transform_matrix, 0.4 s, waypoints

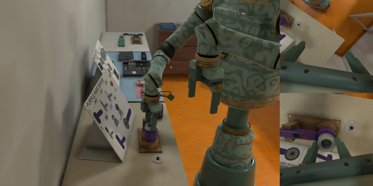R 406 -86 116, 0 0 -100, 0 100 0, 46. L 393 242 382, 0 0 -100, 0 100 0, 110. Base. Camera 895 915 780, -36 -83 -42, -92 39 2
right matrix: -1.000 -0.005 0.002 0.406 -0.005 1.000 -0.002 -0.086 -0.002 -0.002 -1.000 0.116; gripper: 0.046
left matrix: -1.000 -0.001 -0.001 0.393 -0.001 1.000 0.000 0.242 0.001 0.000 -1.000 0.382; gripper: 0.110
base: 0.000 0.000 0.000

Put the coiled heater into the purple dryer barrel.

right matrix: -1.000 -0.004 0.002 0.407 -0.004 1.000 -0.002 -0.085 -0.002 -0.002 -1.000 0.114; gripper: 0.058
left matrix: -1.000 -0.001 0.000 0.393 -0.001 1.000 0.000 0.242 0.000 0.000 -1.000 0.382
